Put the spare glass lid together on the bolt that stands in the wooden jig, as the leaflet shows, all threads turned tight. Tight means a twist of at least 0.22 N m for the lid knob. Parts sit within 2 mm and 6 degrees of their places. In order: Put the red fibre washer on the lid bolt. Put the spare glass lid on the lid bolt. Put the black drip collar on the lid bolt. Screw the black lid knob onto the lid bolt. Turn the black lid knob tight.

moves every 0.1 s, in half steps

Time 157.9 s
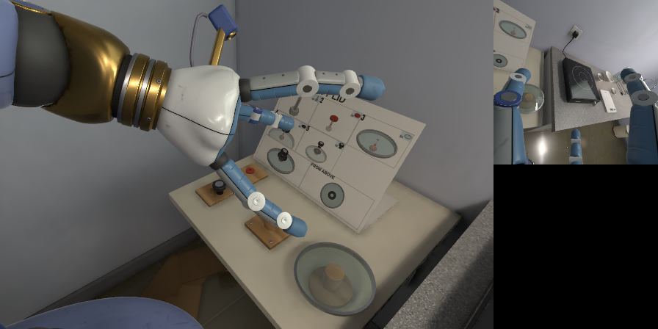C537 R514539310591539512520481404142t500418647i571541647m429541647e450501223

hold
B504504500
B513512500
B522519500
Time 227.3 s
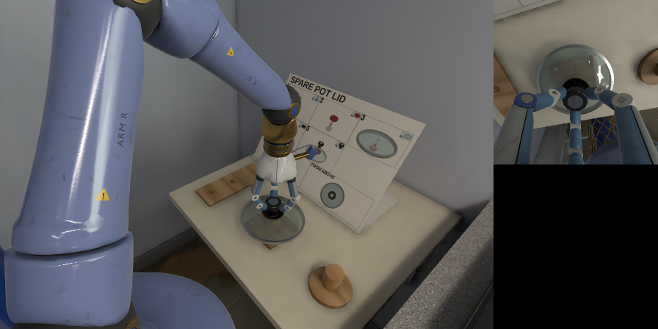C537 R514620372500600500483500401032t500476646i520512646m478512646e466508329

R500502500499604498500
R500502500499604498500
R500502500499580498500i484490493
R500502500500540500500
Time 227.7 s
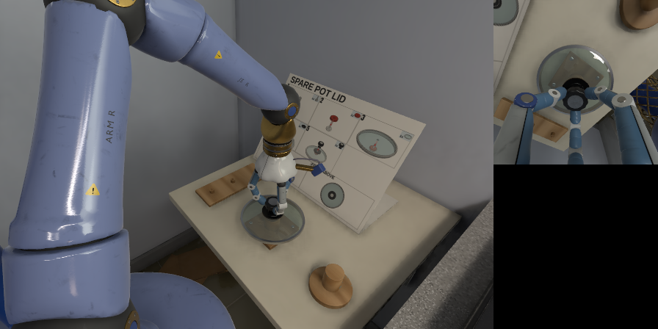C537 R514620372500600499427500432033t500476646i520512646m478512646e460510333

hold
hold
hold
R502504499498496501500t500507497i492495496m508494496
R502502499498492501500t500499500i499500500m501500500e493506509
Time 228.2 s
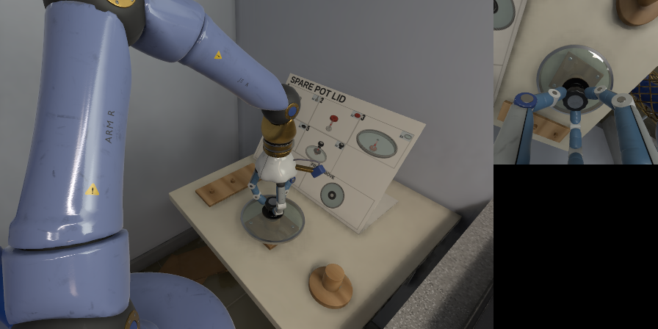C537 R514620372500600499426499433033t500475646i520512646m478512646e460511333

R500502500500486500500i501500500m499500500e490506508
R501504502500476500500t500498500i502500500m499501500
R500502500500438500500t500498500i502500500m499501500
R500502500500402500500t500497500i502501500m498501500
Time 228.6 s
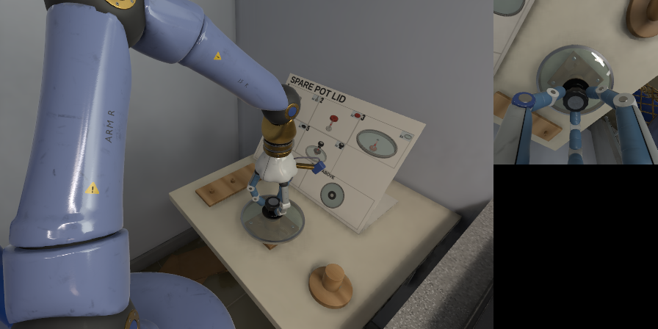C537 R514620372500600499444499417038t500473646i522513646m475513646e460511333

R499500498501386502500t500496500i505503500m496503500
R500498500499382503500m497503500
R500498500499382503500t500498500
R500498500501382502500
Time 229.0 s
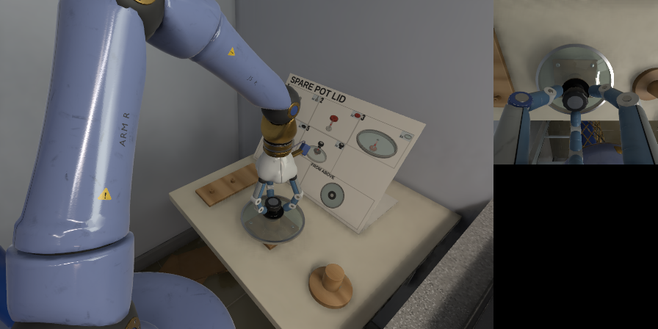C537 R514620372500600498528498404047t500469646i527516646m472516646e467508329

R500500500501384502500t500499500i501500500
R500500500501384502500
R500500500501382502500
R500498500501382502500e520496486
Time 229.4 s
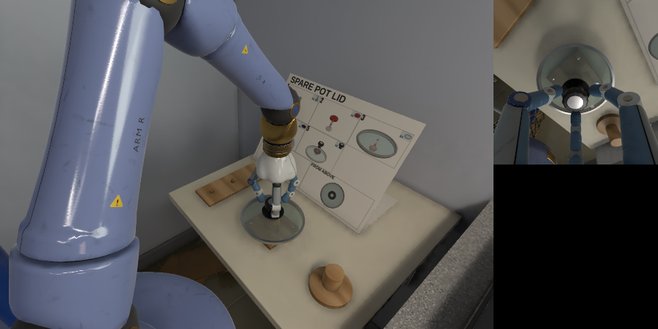C537 R514620372500600499592499460048t500468646i528516646m472516646e473506325

R500498500499384503500
R500500500499384503500
R500500500501384502500
R499498498501384502500
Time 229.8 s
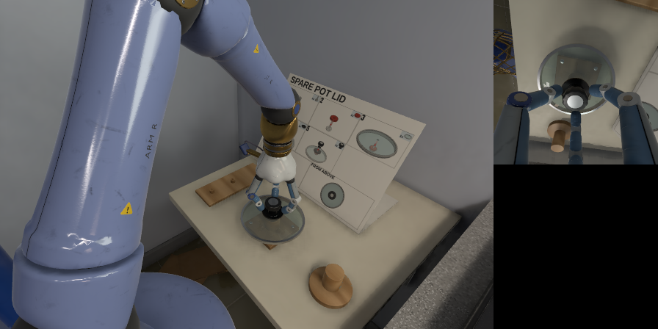C537 R514620372500600499589500545048t500468646i528516646m472516646e478505322

R500498500499382503500
R500500500499384503500
R500500500501384502500
R500498500501384502500
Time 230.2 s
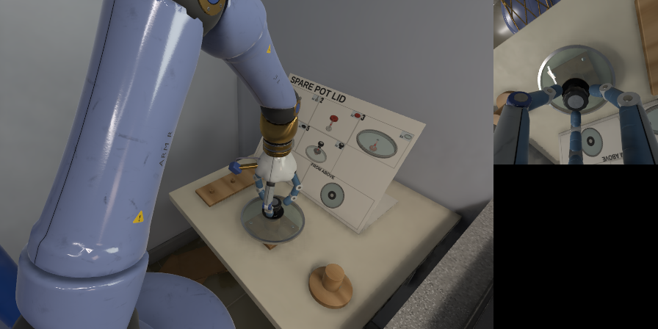C537 R514620372500600499522501598048t500468646i528516646m472516646e483505318

R500500500499384503500
R500500500499384503500
R500500500501384502500
R499498498501384502500
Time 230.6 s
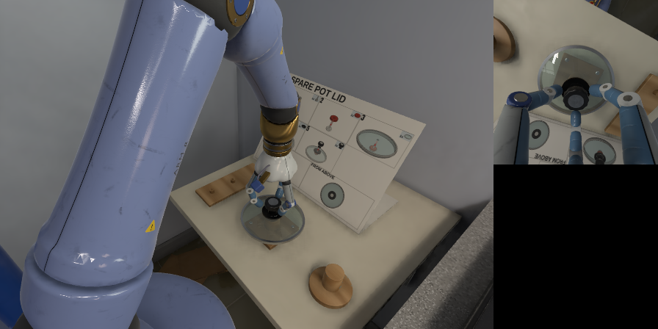C537 R514620372500600499439501579048t500468646i528516646m472516646e489505315

R500500500499384503500
R500500500499392503500e520504492
R500500500501434502500
R498498501502476499500
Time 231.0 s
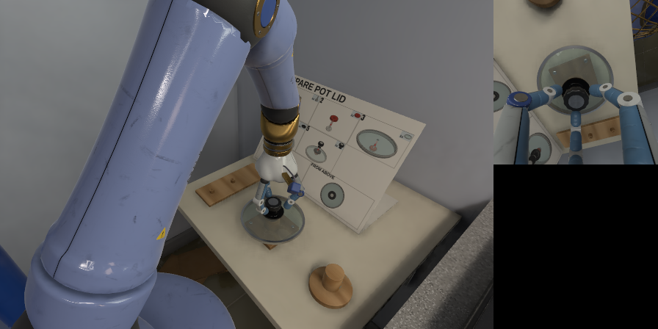C537 R514620372500600499402500518048t500468646i528516646m472516646e493506313

hold
R500500500
Rt500502500i498499500m501499500
R499500498500504500500t500507500i493496500m506496500
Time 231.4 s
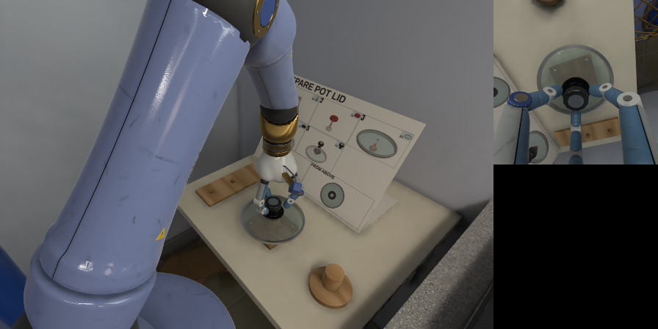C537 R514620372501600499401501517046t500469646i527516646m473516646e493506313

R499500498500508500500t500511500i490494500m509494500
R500500500500512500500t500510500i491495500m509495500
R500500500500516500500t500501499i497498498m502499499
R500500500500532500500t500506496i490494494m509494495
